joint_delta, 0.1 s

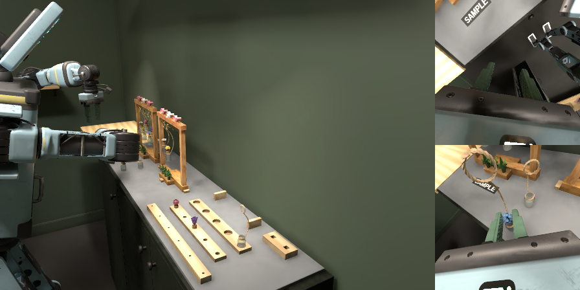R joints 89 -1 -105 97 20 -56 -97, 429 203 75, 58 58 -57, 69 -72 -3, 19. L joints 135 75 -110 122 -75 97 -3, 348 362 235, -2 -1 -100, -76 -65 2, 51. Torso joints 502. Base. Camera 107 -1226 602, 47 83 -31, 87 -49 1

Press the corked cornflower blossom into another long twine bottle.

R522522516531520467506481 L501500501501501500501500 B500500500
